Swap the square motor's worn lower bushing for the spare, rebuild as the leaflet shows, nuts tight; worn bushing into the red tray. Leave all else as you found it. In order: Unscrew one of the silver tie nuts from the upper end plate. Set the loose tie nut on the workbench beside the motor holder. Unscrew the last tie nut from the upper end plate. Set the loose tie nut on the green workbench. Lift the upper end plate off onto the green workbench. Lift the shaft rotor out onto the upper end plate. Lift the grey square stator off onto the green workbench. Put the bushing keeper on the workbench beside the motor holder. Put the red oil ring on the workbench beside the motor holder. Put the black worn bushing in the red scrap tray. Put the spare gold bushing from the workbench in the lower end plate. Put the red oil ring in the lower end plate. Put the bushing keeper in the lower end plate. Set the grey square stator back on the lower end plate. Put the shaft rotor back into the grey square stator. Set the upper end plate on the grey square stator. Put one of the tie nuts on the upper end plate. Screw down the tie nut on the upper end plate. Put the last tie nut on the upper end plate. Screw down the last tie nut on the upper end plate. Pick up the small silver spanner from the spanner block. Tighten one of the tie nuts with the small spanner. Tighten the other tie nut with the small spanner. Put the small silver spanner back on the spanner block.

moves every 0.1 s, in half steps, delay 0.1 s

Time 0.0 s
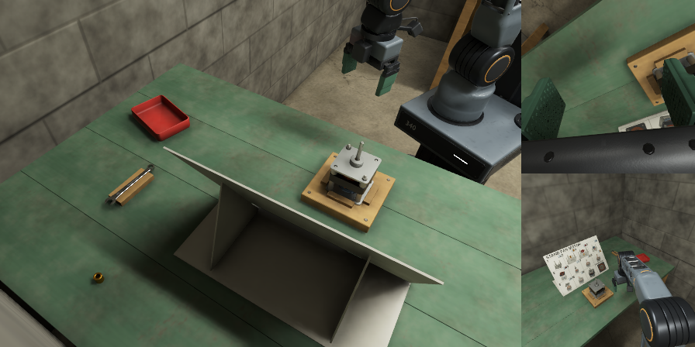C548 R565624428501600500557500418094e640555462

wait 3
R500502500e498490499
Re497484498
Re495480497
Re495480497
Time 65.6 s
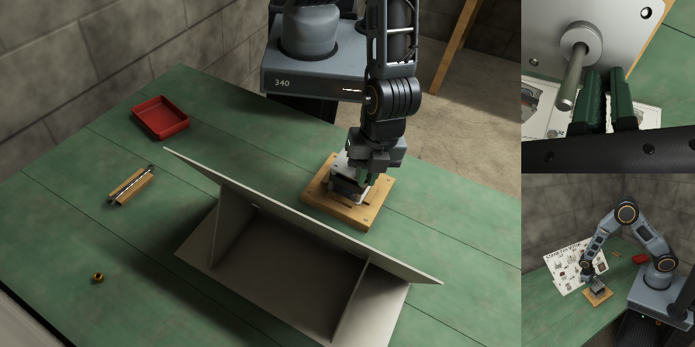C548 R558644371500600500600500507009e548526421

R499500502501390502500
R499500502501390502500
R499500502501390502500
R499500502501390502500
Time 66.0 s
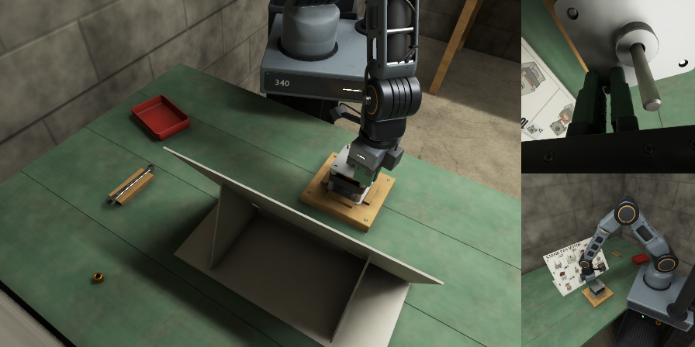C548 R558644371500600500561500579009e548526421

R498500501501398502500
R498500501500436500500
hold
hold
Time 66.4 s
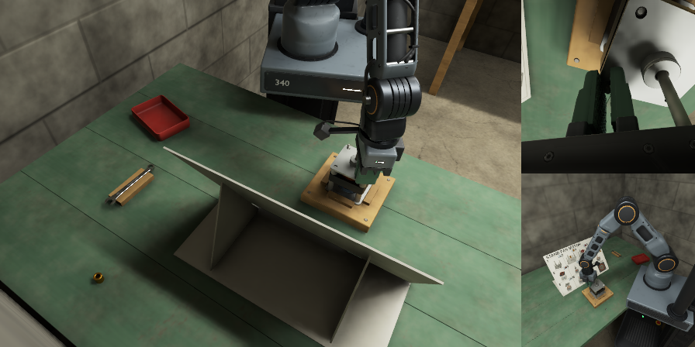C548 R558644371500600500507500600009e548526421

hold
R498500501501500502510
R498500501501500502507
hold
hold
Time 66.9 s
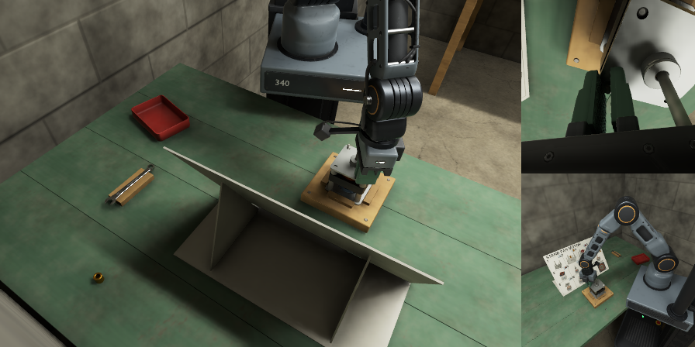C548 R558644371500600501506499600014e548526421

R500500500498526501500
R500500500498570499500
R500500500499600498500
R500500500502608499500
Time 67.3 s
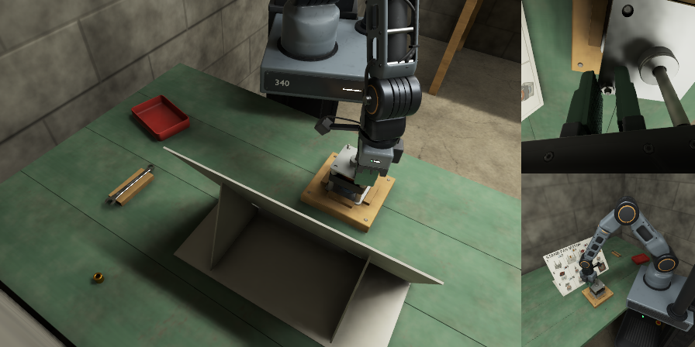C548 R558644371500600500530500595016e548526421

R500500500500608500500
R500500500500610500500
R500498500499610498500
R500500500499610498500
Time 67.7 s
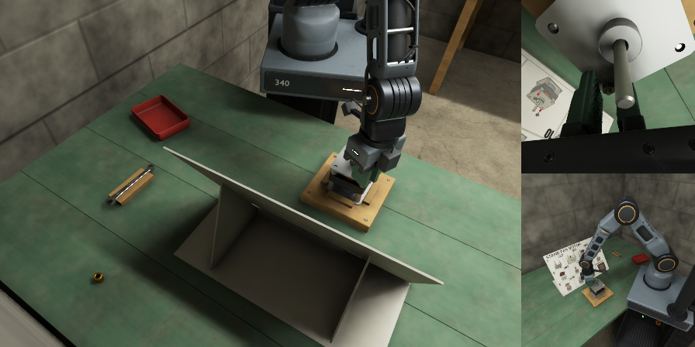C548 R558644372500600500591500542016e548526421

R500500500500610500500
R500500500500610500500
R500500500500610500500
R500500500499610498500
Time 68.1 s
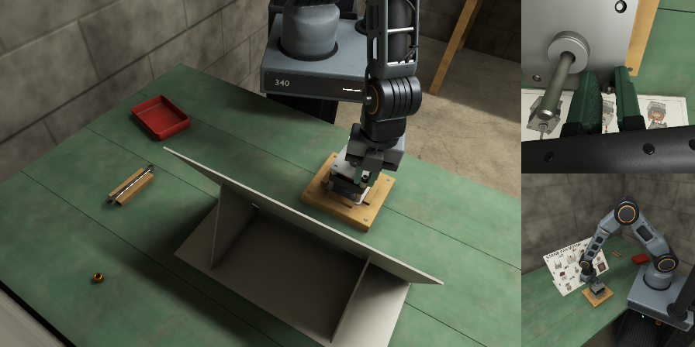C548 R558644371500600500592500460016e548526421

R500500500499610498500
R500500500500610500500
R500500500500610500500
R500500500499608498500
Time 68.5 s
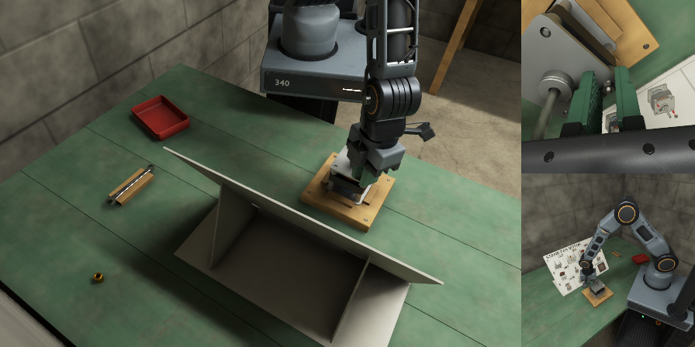C548 R558644371500600500531500405016e548526421

R500500500499610498500
R500500500500610500500
R500500500500608500500
R500500500500608500500
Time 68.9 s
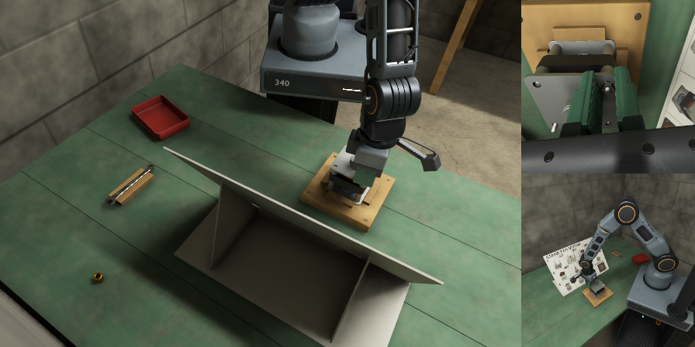C548 R558644371500600500450500413016e548526421

R500498500500584500484
R500498500500540500500
R500500500500510500500
hold
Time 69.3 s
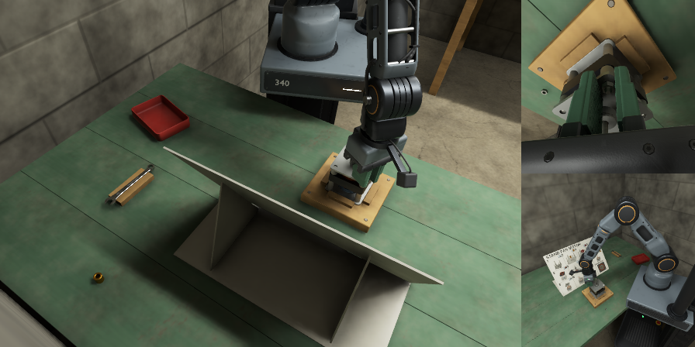C548 R558643371500600500411500455016e548526421

hold
hold
R500500500500474500500
R500500500500430500500
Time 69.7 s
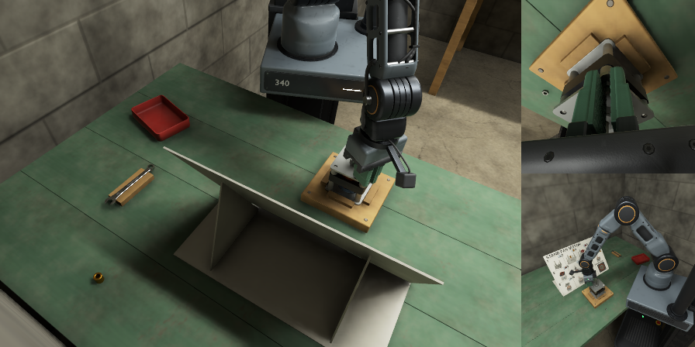C548 R558644371500600500410500456009e548526421

R500500500500400500500
R500500500500392500500
R500500500500390500500
R500500500500390500500
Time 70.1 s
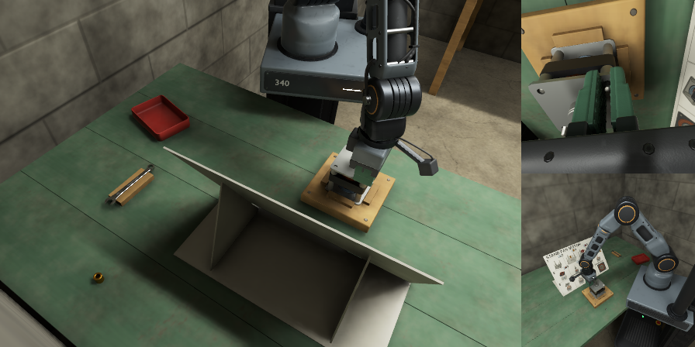C548 R558644371500600500456500410009e548526421

R500500500500390500500
R500500500501390502500
R500500500501390502500
R500500500500390500500
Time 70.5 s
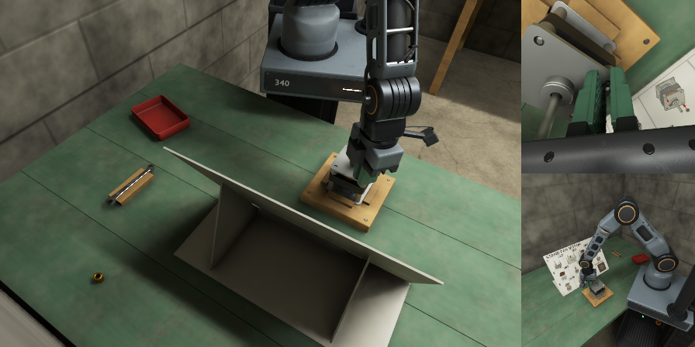C548 R558644371500600500538500407009e548526421

R500500500500392500500
R500500500500392500500
R500500500500390500500
R500500500499390502500
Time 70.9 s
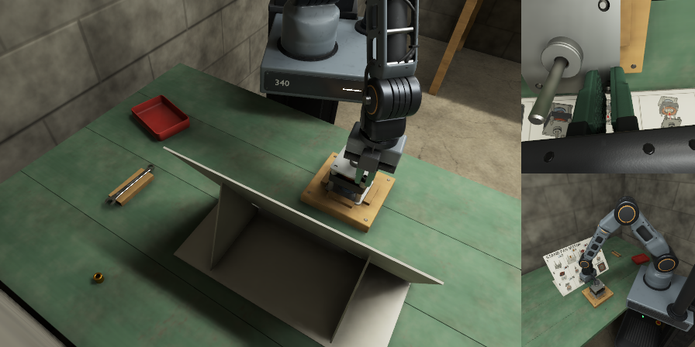C548 R558643371500600500594500466009e548526421

R500500500499392502500
R500500500500390500500
R500500500501390502500
R500500500501390502500
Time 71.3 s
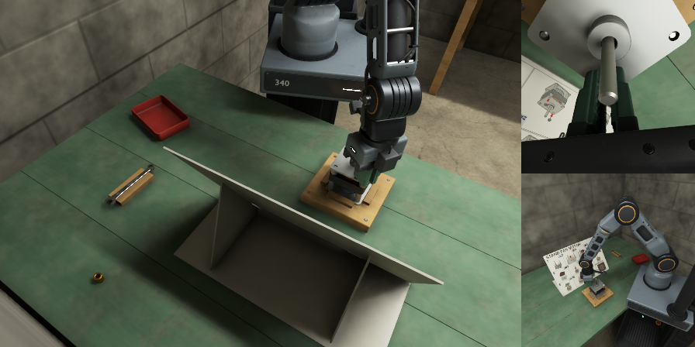C548 R558643371500600500588500547009e548526421

R498500501500390500500
R498500501500390500500
R500500500501390502500
R500500500501392502500
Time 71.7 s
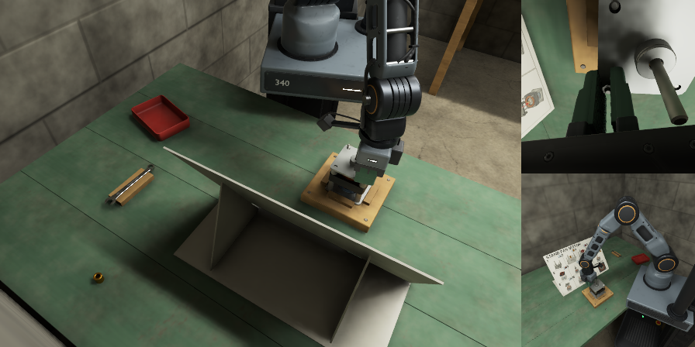C548 R558643371500600500524500597009e548526421

R500500500501390502500
R500500500500392500500
R498498501500392500500
R498496501500392500500
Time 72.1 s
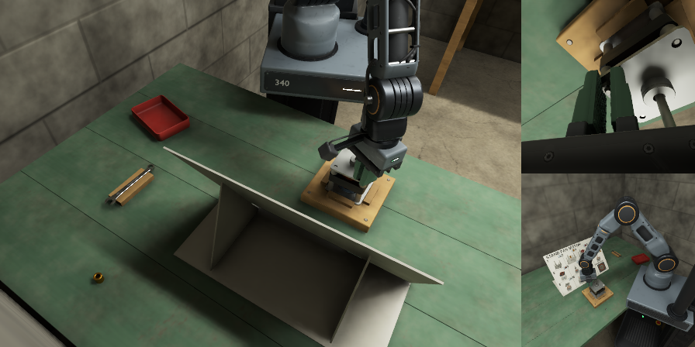C548 R558643371500600500444499583009e548526421

R500496500500414500500
R500498500500460500500
hold
hold
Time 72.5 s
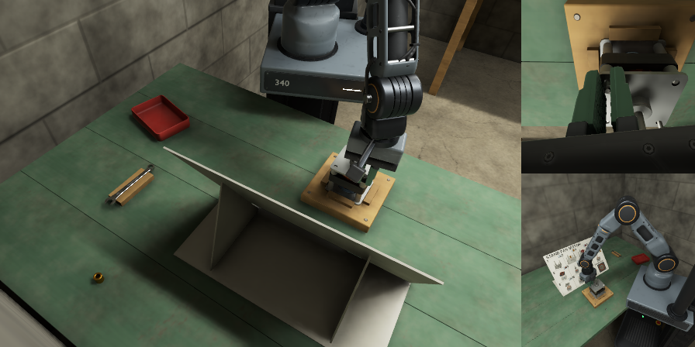C548 R558643371500600500407500537009e548525421

R500470500
R500440500
R495422503500506500500
R489424507500518500500
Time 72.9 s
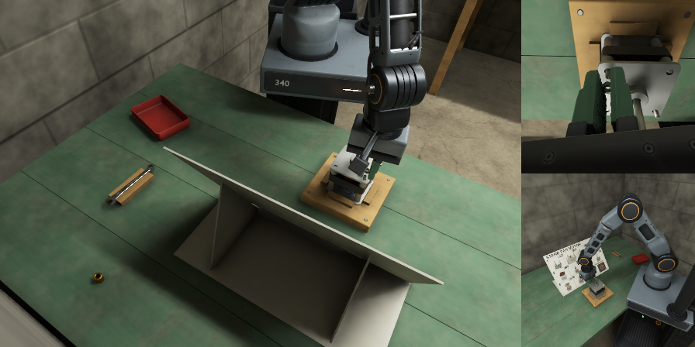C548 R558636371500600500407500537009e547522425

R475456515500542500500
R461494525500566500500
R451518527500584500500
R448528530500592500500
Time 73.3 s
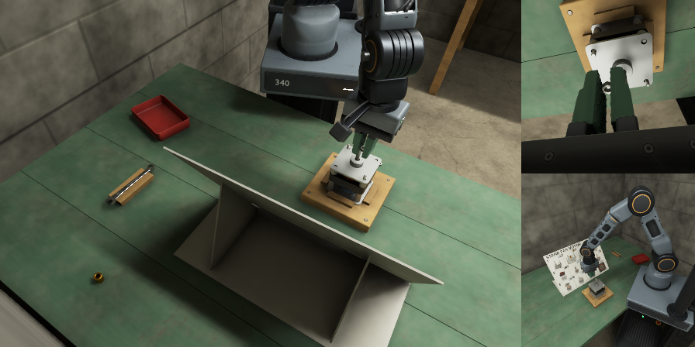C548 R553627375500600500423500564009e543516434

R447532533500594500500
R445532533500596500500
R445532533500596500500
R445532533500596500500
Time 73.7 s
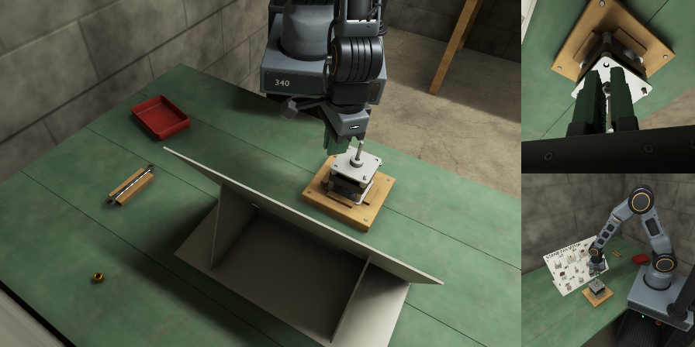C548 R541633382500600500484500599009e539516433

R447530533500596500500
R445532535500596500500
R445532535500596500500
R445530533500596500500
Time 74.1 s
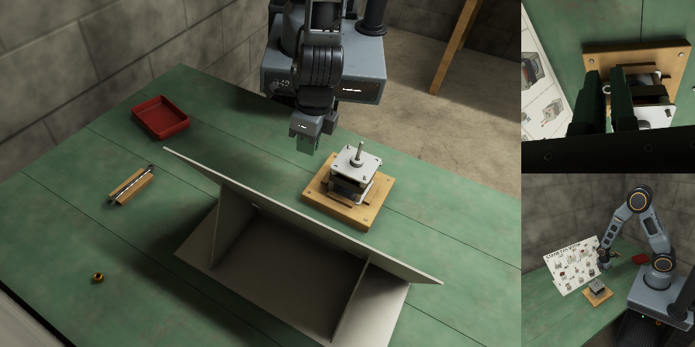C548 R529640389500600500555500584009e533517432

R445530533500596500500
R447532533500596500500
R445532533500596500500
R445532533500594500500
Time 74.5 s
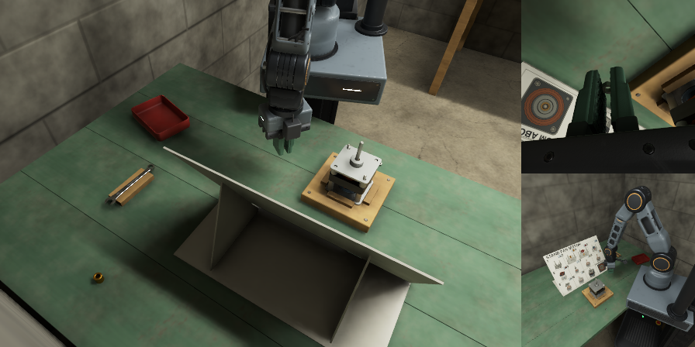C548 R517647397500600500597500525009e526520429

R447532533500592500500
R452536529500586500500
R468550521500560500500
R484564510501530502500
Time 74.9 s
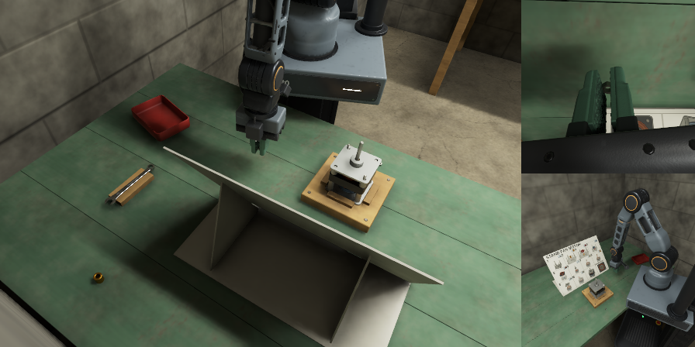C548 R505655404501600500590499456009e516524426

R495558503501510502500
R498544501500502500500
R498526501
R500514500
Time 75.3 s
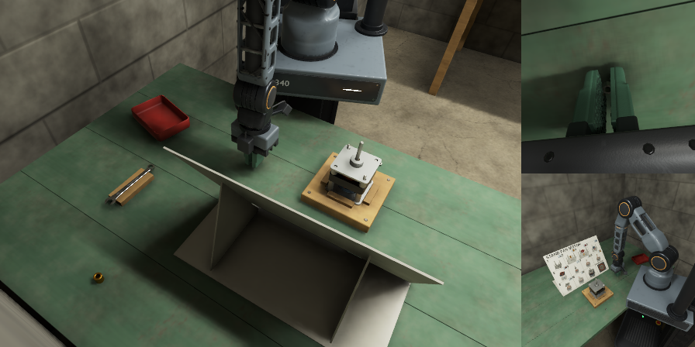C548 R503667405500600500583500444009e510533418

hold
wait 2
R500500500500500500515
hold
hold
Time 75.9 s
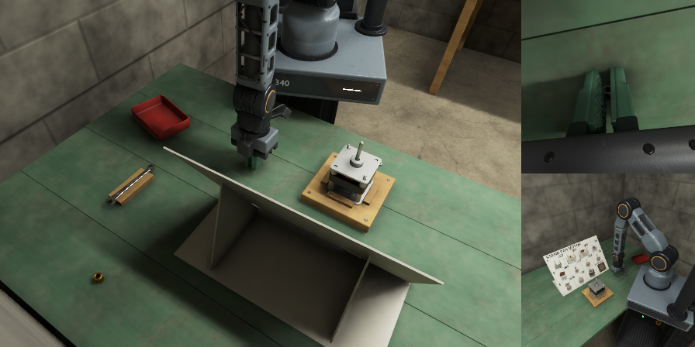C548 R503668405500600500583500444009e510535417

hold
hold
hold
R500496500500500500540
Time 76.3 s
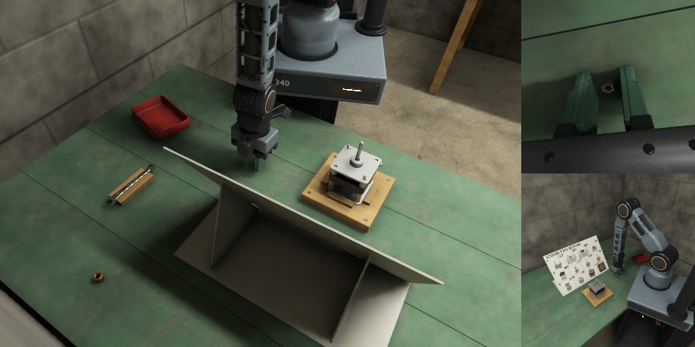C548 R503668405500600500583500444024e510535417

R500474500500500500540
R500446500500500500540
R500422500500500500540
R502404499500500500540
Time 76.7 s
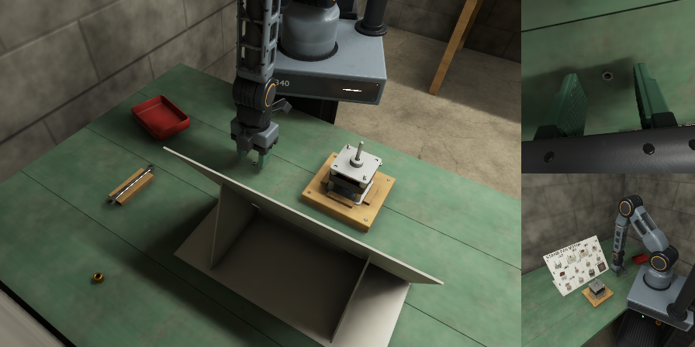C548 R503662405500600500583500444051e512530421

R506394498500500500534
R514394498
R537408492
R562422484
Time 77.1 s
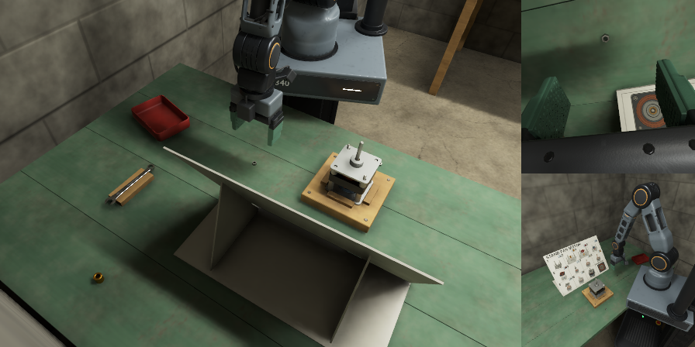C548 R504640405500600500583500444088e522515439

R585448478
R601472474
R606488472
R608494471
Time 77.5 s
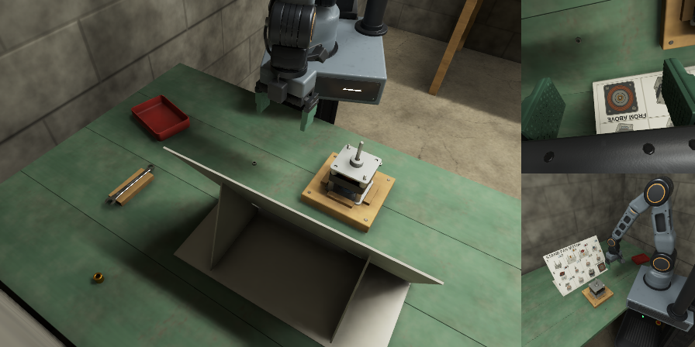C548 R521628400499600500583501444094e532510449

R609496473
R607496474
R601496475
R591496478
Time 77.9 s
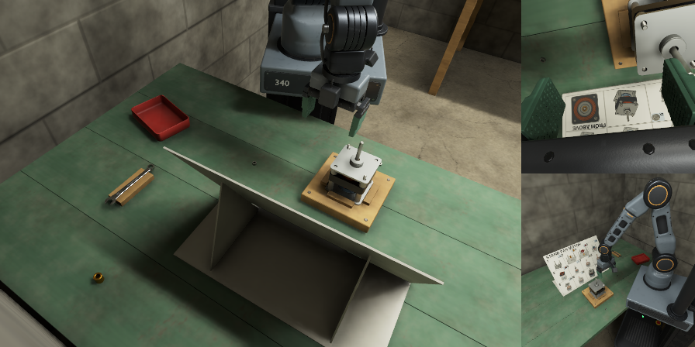C548 R544626395499600500583501444094e540510447

R570496482
R548498487
R525500493
R508500498499500498500
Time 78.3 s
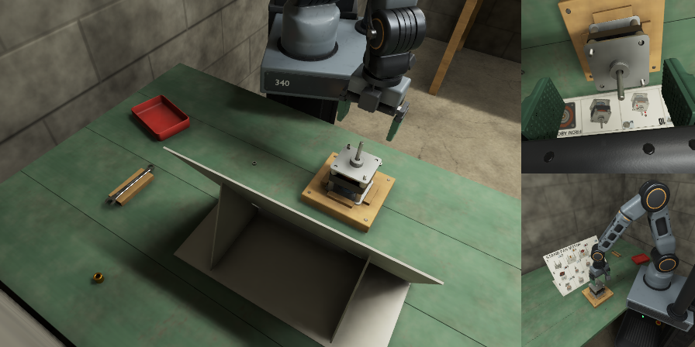C548 R560626391499600500583501444094e545512444

hold
hold
R489514482
R476526463
